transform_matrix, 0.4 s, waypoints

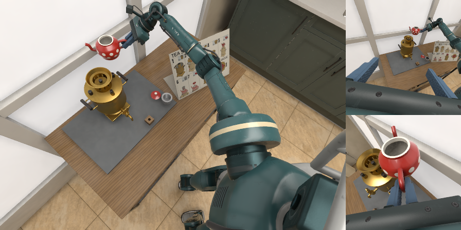R 412 -718 358, 74 16 -65, 21 -98 0, 10. L 378 44 644, 29 -83 -48, -96 -26 -12, 110. Base. Camera 292 -88 971, -11 -40 -91, -99 8 8
right matrix: 0.639 0.206 0.741 0.412 0.134 -0.978 0.157 -0.718 0.757 -0.001 -0.653 0.358; gripper: 0.010
left matrix: 0.025 -0.957 0.287 0.378 -0.491 -0.262 -0.831 0.044 0.871 -0.120 -0.477 0.644; gripper: 0.110
base: 0.000 0.000 0.000

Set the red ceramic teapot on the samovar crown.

right matrix: 0.564 0.486 0.668 0.424 0.316 -0.874 0.368 -0.684 0.763 0.003 -0.647 0.379; gripper: 0.000
left matrix: 0.025 -0.958 0.287 0.378 -0.491 -0.262 -0.831 0.044 0.871 -0.120 -0.477 0.644
